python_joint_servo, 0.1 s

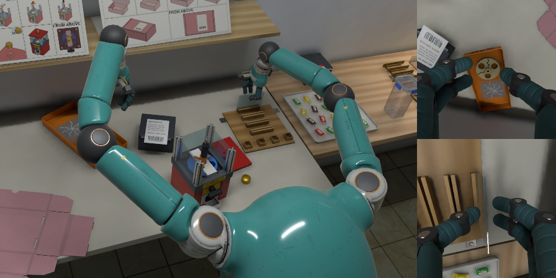R joints 124 49 -95 48 104 -72 25, 741 -223 96, 24 1 -97, 97 1 24, 14, tips 0 -16 145, 12 15 146, -12 15 147. L joints 138 74 -84 69 107 -109 -50, 578 324 292, 0 0 -100, -21 98 0, 31, tips 0 25 145, 12 -24 147, -12 -24 146. Torso joints 348. Base. Camera -531 587 1318, 63 -33 -70, -36 -93 12
right.servo_j([2.164, 0.851, -1.662, 0.840, 1.806, -1.259, 0.428])
right.gripper.move(0.014)
right.move_thumb(0.000, -0.016, 0.145)
right.move_index(0.012, 0.015, 0.146)
right.move_middle(-0.012, 0.015, 0.147)
left.servo_j([2.417, 1.290, -1.465, 1.211, 1.871, -1.897, -0.877])
left.gripper.move(0.031)
left.move_thumb(0.000, 0.025, 0.145)
left.move_index(0.012, -0.024, 0.147)
left.move_middle(-0.012, -0.024, 0.146)
torso.move(0.348)
base.move(0.000, 0.000, 0.000)

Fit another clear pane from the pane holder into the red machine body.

right.servo_j([2.149, 0.847, -1.660, 0.838, 1.800, -1.245, 0.429])
right.move_thumb(0.000, -0.015, 0.145)
left.move_thumb(0.000, 0.024, 0.145)
